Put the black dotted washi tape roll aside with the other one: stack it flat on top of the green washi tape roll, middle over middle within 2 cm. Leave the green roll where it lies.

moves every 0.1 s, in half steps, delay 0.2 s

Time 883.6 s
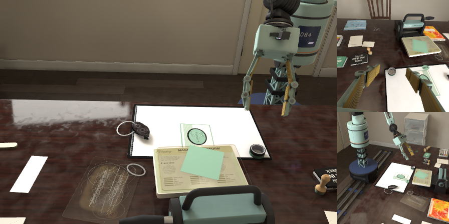C535 R577620437487578439402500521100e622458549

done
